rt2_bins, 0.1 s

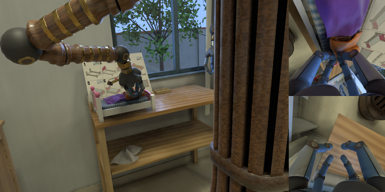R 635 -437 910, 0 0 -100, 37 93 0, 44, tips 0 -32 179, 32 0 179, 0 32 179, -31 0 179. L 588 171 873, 46 -36 -81, 75 64 14, 8, tips 0 13 178, 10 -7 174, -1 -15 180, -9 3 180. Base. Camera -446 514 1144, 90 -34 -26, -37 -92 -8

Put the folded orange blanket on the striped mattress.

0 128 128 128 128 128 128 197 128 128 128 128 128 128 128 128 128 128 128 128 127 128 128 128 128 128 255 128 128 128 128 128 128 128 128 128 128 128 128 128 128 128
